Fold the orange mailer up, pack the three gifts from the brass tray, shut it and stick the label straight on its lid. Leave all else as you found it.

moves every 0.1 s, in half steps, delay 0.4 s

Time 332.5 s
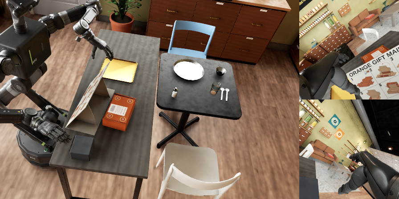C547 R424789434565564460555423466096t515488623i521606624m504606626r488607621l472604602e311747437 L456762576518598487404520519096t515512623i521394624m504393625r487393621l472396602e433726663

L486520627
L487518626
L489516618e353548541
L492512596e385542520
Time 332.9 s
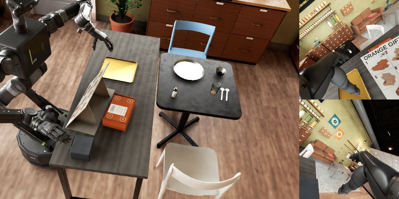C547 R424789434565564460555423466096t515488623i521606624m504606626r488607621l472604602e311747437 L453767606518597487404520519096t515512623i521394624m504393625r487393621l472396602e405739694

L495510566e422530511
L499504534e461514504
L502504513
hold
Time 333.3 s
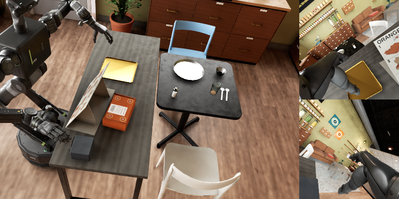C547 R424789435565564460555423466096t515488623i521606624m504606626r488607621l472604602e311747437 L451770628518597487404520519096t515512623i521394624m504393625r487393621l472396602e381747703

hold
hold
hold
hold
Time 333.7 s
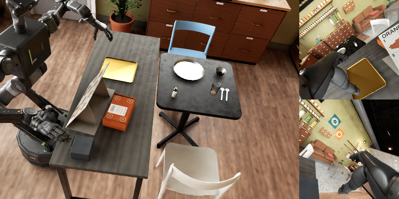C547 R424789434565564460555423466096t515488623i521606624m504606626r488607621l472604602e311747437 L450771635518597487404520519096t515512623i521394624m504393625r487393621l472396602e371751705

L505500496
hold
hold
hold
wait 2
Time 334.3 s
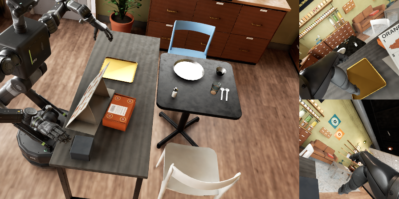C547 R424789435565564460555423466096t515488623i521606624m504606626r488607621l472604602e311747437 L451771634518598487404520519096t515512623i521394624m504393625r487393621l472396602e371751705

hold
L503500499
hold
hold
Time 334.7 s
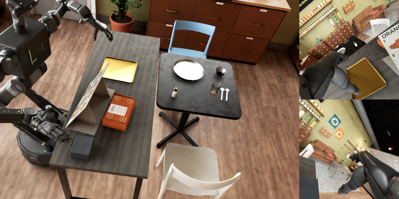C547 R424789434565564460555423466096t515488623i521606624m504606626r488607621l472604602e311747437 L451771634518598487404520519096t515512623i521394624m504393625r487393621l472396602e371751705

hold
hold
hold
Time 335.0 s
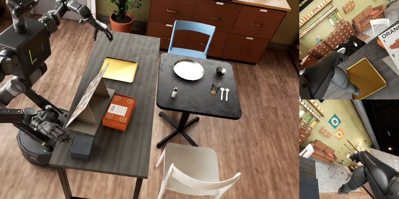C547 R424789434565564460555423466096t515488623i521606624m504606626r488607621l472604602e311747437 L451771634518598487404520519096t515512623i521394624m504393625r487393621l472396602e371751705

hold
hold
hold
hold
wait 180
done
